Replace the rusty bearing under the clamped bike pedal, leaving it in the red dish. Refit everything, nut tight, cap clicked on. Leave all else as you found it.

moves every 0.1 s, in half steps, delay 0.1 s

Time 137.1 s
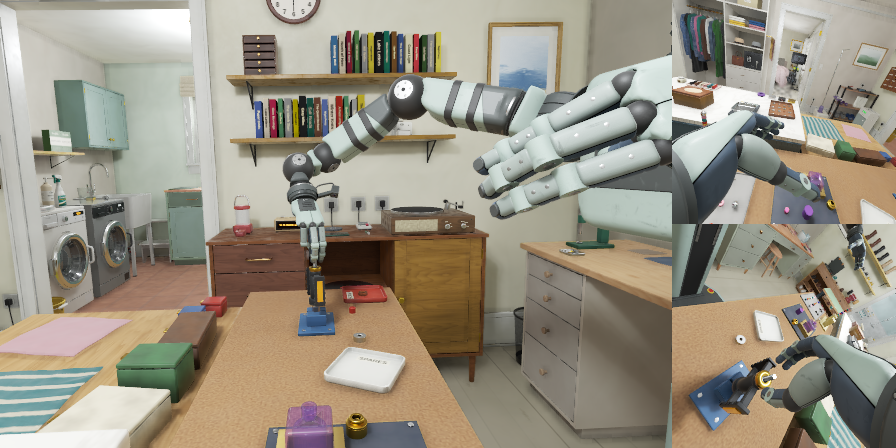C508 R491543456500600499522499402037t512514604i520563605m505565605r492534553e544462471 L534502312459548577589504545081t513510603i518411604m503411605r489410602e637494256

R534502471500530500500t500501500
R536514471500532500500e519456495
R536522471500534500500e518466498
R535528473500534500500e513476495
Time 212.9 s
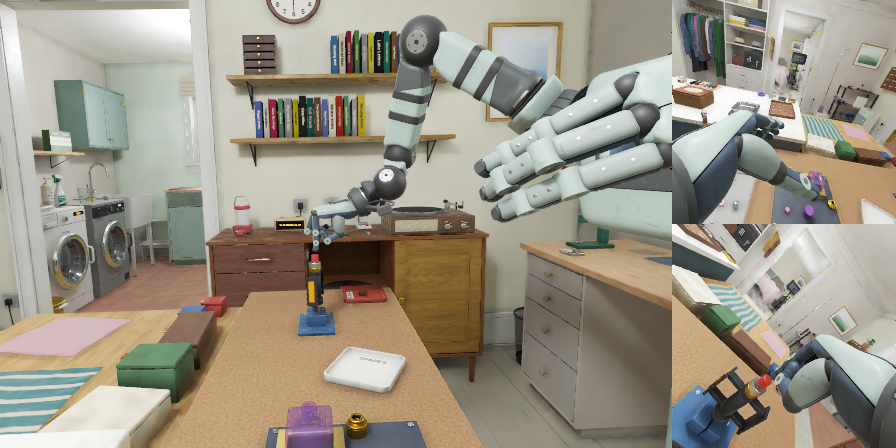C508 R491542457460591493408460499000t518537568i515537604m505537562r491533555e545445455 L534502311459548577589504545081t513510603i518411604m503411605r489410602e637494256

R500502502494500510500
hold
hold
hold
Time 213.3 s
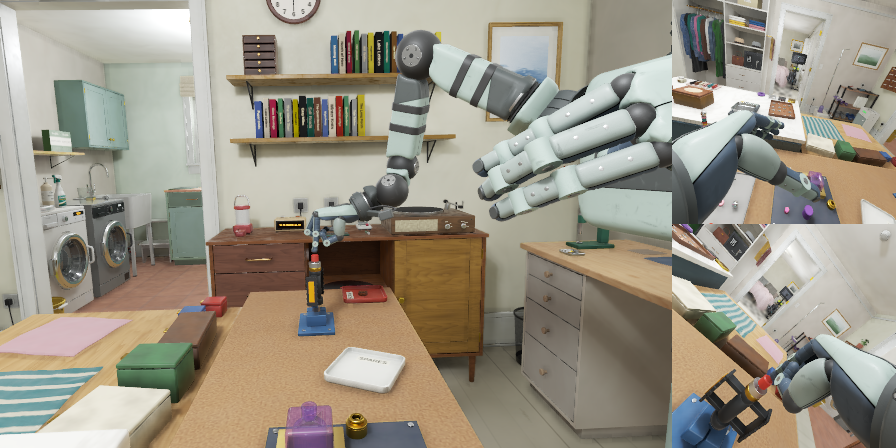C508 R490543457456589491410456500000t518537568i515537604m505537562r491533555e545448459 L534502312459548577589504545081t513510603i518411604m503411605r489410602e637494256

hold
hold
R502504501
R502508501
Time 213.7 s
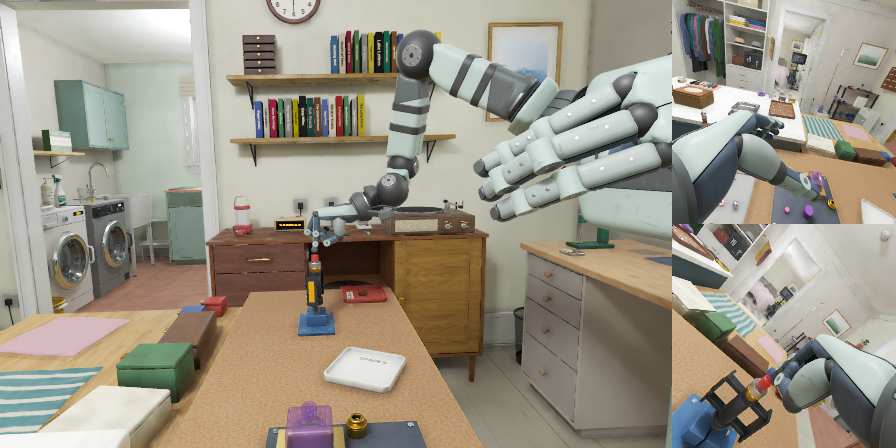C508 R490543457456589491410456500000t518537568i515537604m505537562r491533555e544448459 L534502311459548577589504545081t513510603i518411604m503411605r489410602e637494256

R502512501
R502512501
R504514501
R504520501
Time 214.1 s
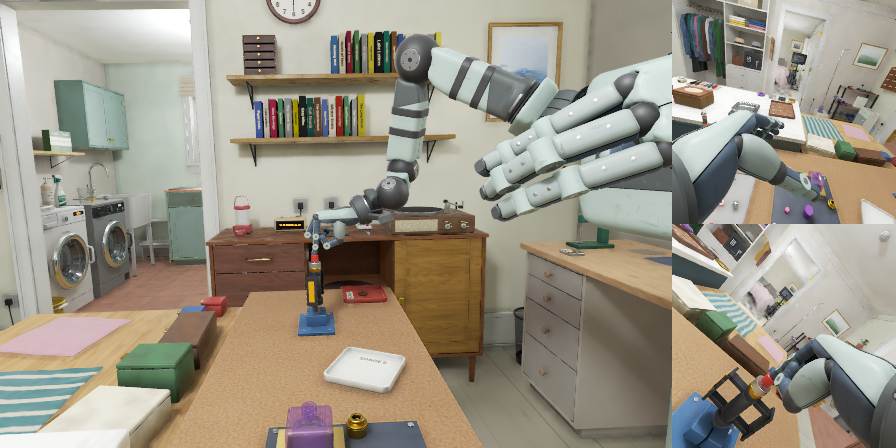C508 R491544457456589490411455501000t518537568i515539604m505537562r491533555e544450460 L535502311459548577589504545081t513510603i518411604m503411605r489410602e637494256

R502524501i500501500
R502528501
R502534501i500501500
R500538502i500501500
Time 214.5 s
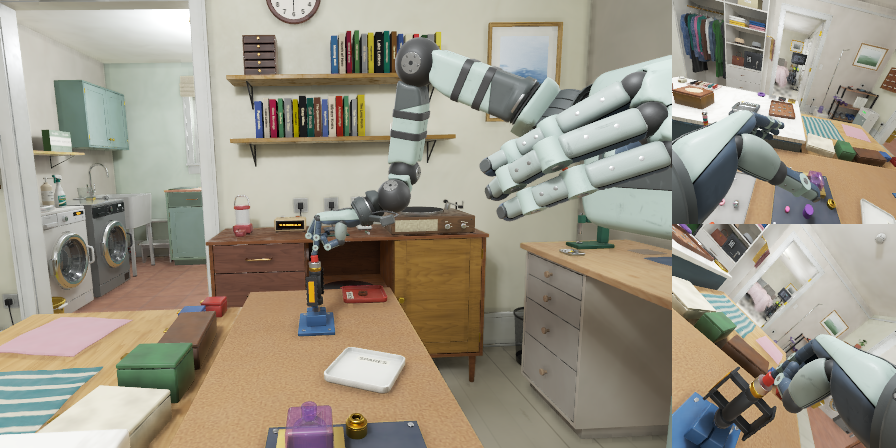C508 R491545457454588490411454501000t518537568i515540605m505537562r491533555e543452461 L535502311459548577589504545081t513510603i518411604m503411605r489410602e637494256

R500538502501500494500i500501500
hold
hold
hold
R497526503
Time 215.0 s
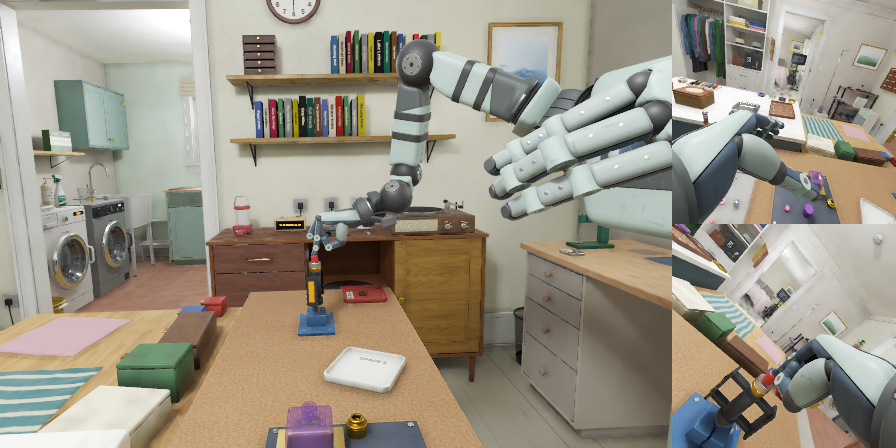C508 R491545457453588490412453501000t518537568i514542605m505537562r491533555e543452461 L536502311459548577589504545081t513510603i518411604m503411605r489410602e637494256

R497516503
R495502503
R497488503
R500476502i500501500
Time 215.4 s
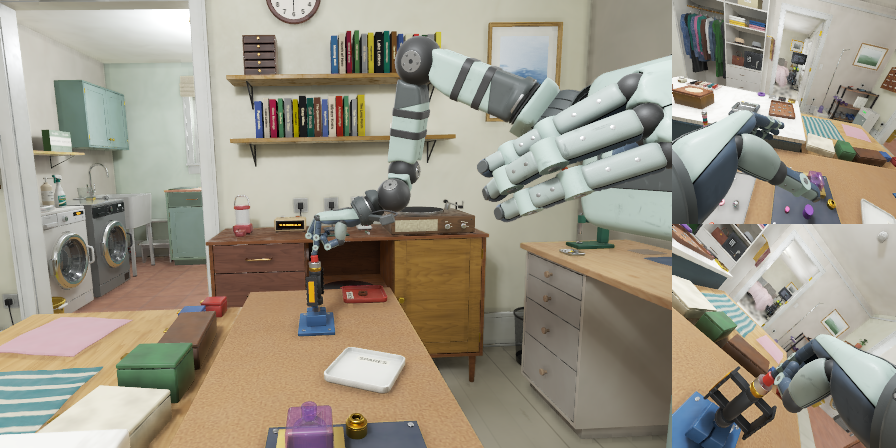C508 R490544457456589491410456501000t518537568i515539604m505537562r491533555e544449459 L534503311459548577589504545081t513510603i518411604m503411605r489410602e637494256

R504472501i500501500
R506480501
Ri499500500
Ri499500500
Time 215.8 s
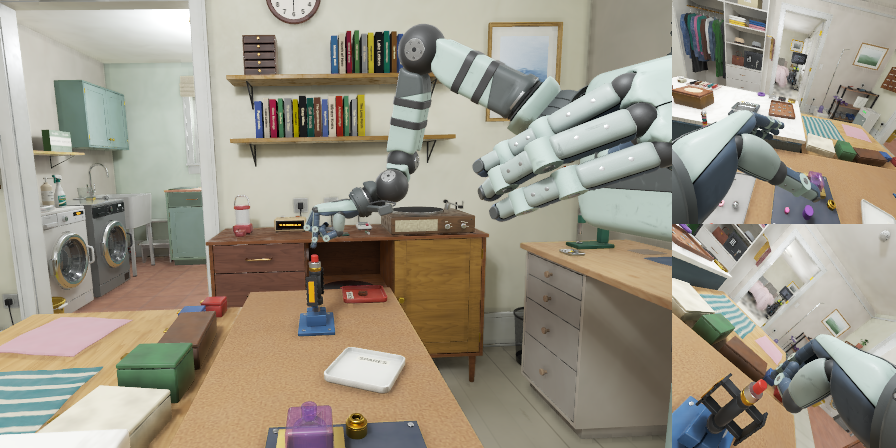C508 R491540457456589491410456501000t518537568i515538604m505537562r491533555e546445458 L534502311459548577589504545081t513510603i518411604m503411605r489410602e637494256

Ri500501501
Ri500502501
hold
R504498501
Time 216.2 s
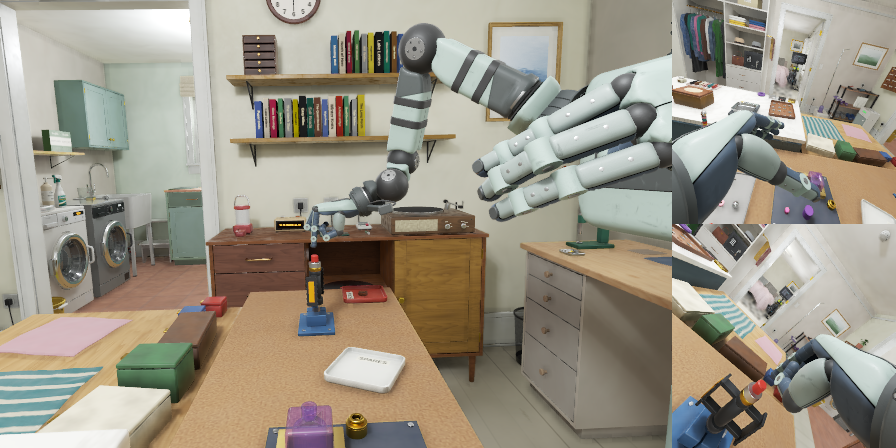C508 R490540457456590491410456501000t518537568i515540605m505537562r491533555e546445458 L534502311459548577589504545081t513510603i518411604m503411605r489410602e637494256

R504488501
R504474499
R512456497
R522446497
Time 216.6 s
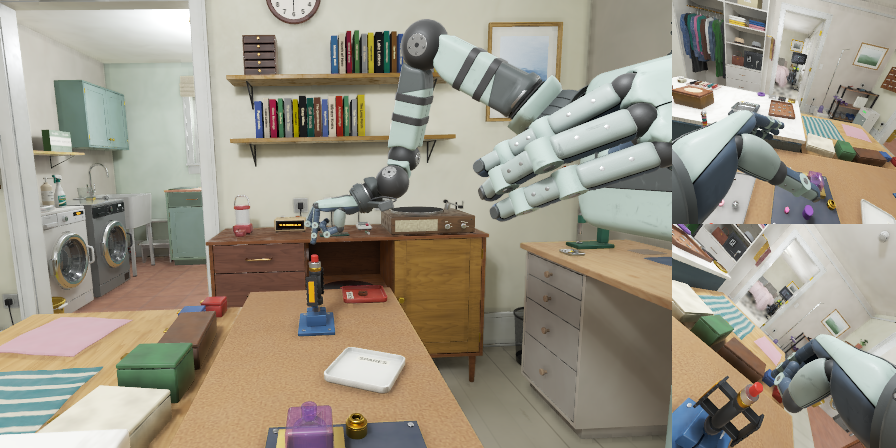C508 R491536457457590491410456501000t518537568i515540605m505537562r491533555e549440456 L534502312459548577589504545081t513510603i518411604m503411605r489410602e637494256

R526454496
R522470497
R512486499
hold
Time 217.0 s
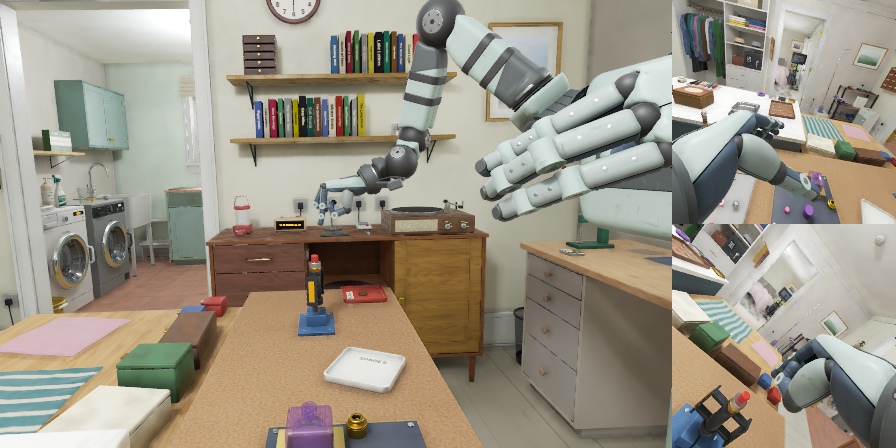C508 R495527456456589491410456501000t518537568i515540605m505537562r491533555e554434454 L534502311459548577589504545081t513510603i518411604m503411605r489410602e637494256

hold
hold
hold
Rt499500506i499507502m500500504r500500501
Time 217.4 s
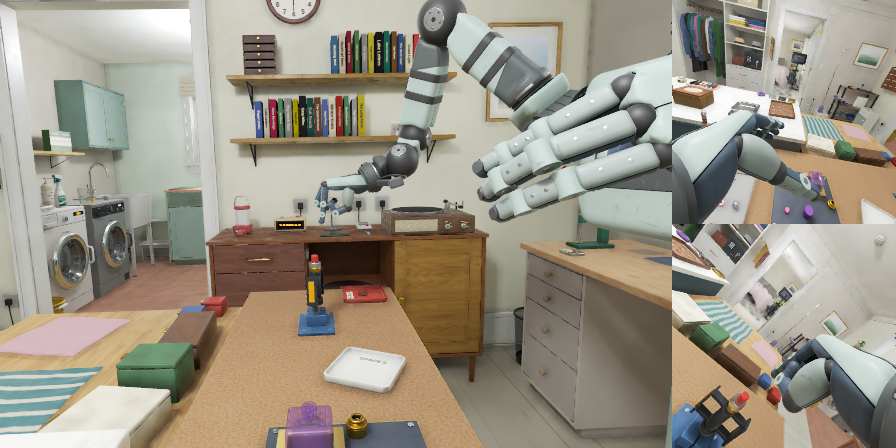C508 R495528456456590491410456501000t518537568i515540605m505537562r491533555e554434454 L534503311459548577589504545081t513510603i518411604m503411605r489410602e637494256

Rt498493525i499523504m499503519r500499512
Rt496472536i501539502m499521536r499507532
Rt496457529i503540498m499541537r498537545
Rt497459514i501529496m500549525r498552536
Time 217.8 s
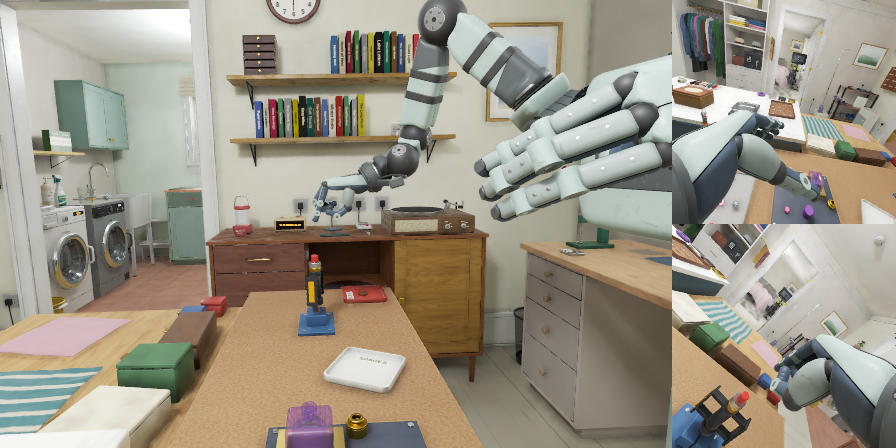C508 R495528456456590491410456501019t515525598i514568608m504545589r491534577e554434454 L534502311459548577589504545081t513510603i518411604m503411605r489410602e637494256

Rt498473501i502515497m499532509r499548516
Rm499519501r500525501
Ri502502499r500512498
hold
